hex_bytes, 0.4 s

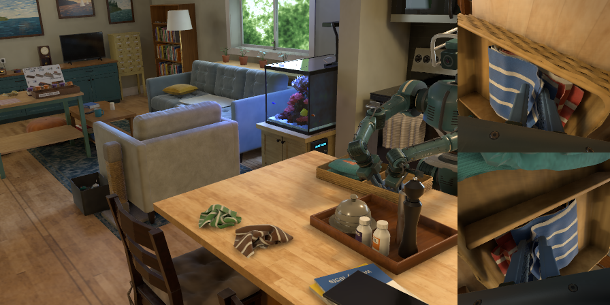R 602 801 1784, 51 84 16, 65 -50 57, 15. L 662 804 1719, 25 85 46, -66 50 -56, 15. Base. Camera 843, -2 33 94, 100 5 0

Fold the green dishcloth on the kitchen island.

7F67CD7CF89F8017DDDD67F38357D076080281FDDB800800800
